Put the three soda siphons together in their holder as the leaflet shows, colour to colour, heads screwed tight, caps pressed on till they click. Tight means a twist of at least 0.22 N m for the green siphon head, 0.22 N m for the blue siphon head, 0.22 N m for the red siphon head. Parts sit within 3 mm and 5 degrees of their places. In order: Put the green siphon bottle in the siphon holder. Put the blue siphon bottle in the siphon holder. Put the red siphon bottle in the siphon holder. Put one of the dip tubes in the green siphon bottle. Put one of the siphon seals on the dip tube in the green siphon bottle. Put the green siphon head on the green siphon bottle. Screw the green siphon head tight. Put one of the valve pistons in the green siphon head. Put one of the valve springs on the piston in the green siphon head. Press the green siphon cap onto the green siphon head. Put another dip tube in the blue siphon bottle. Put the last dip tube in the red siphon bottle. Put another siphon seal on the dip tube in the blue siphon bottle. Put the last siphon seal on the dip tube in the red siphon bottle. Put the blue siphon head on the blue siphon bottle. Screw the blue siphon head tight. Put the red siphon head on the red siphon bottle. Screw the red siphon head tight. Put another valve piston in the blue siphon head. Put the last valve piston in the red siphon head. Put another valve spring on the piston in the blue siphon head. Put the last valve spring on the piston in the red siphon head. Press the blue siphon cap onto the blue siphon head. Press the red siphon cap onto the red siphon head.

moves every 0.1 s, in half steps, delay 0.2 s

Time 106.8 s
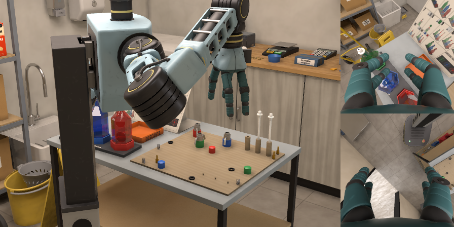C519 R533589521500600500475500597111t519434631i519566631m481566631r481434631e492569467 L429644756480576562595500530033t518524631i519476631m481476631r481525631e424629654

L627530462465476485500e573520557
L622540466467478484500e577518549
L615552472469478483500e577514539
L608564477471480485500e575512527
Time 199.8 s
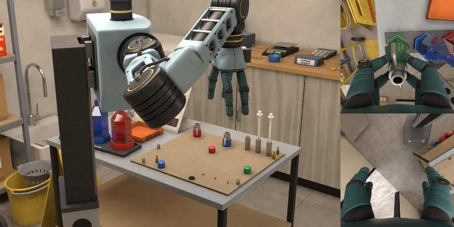C519 R533589522500600500475500597111t519434631i519566631m481566631r481434631e492569467 L391656765500600500568500427014t520515629i519485630m481490629r481511629e421607695

L501498497500628500500
L501498497499630498500
L501498497499630498500
L501498497499630498500
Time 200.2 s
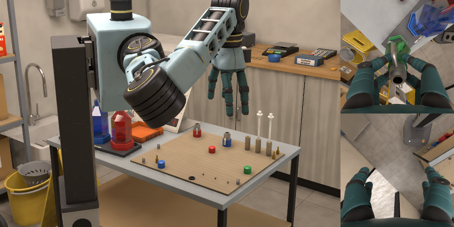C519 R533589522500600500475500597111t519434631i519566631m481566631r481434631e492569467 L391656765500600500501500400014t520515629i519485630m481490629r481511629e417606693

L501498497500628500500
L501498497500628500500
L501498497500630500500
L499498498500630500500
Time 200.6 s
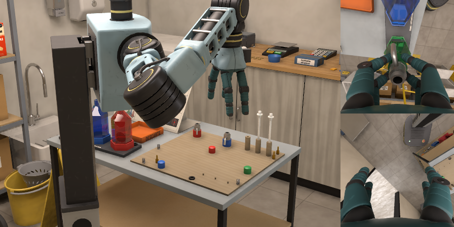C519 R533589522500600500475500597111t519434631i519566631m481566631r481434631e492569467 L391656765500600500433500426014t520515629i519485630m481490629r481511629e413604692

L499498498500626500500
L501498497500604500500
L501498497500576500500
L501498497500544500500i501543467m501536473r501463471
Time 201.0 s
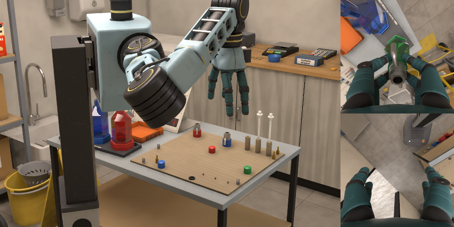C519 R533589522500600500475500597111t519434631i519566631m481566631r481434631e492569467 L391657765500600500400500490014t520515629i519485630m481490629r481511629e411601691

Lt498474486i501541471m501533476r501465475
Lt498480491i501534479m501527484r501472483
Lt498478489i501537476m501529481r501470480
Lt498475486i501541471m501533477r501466476
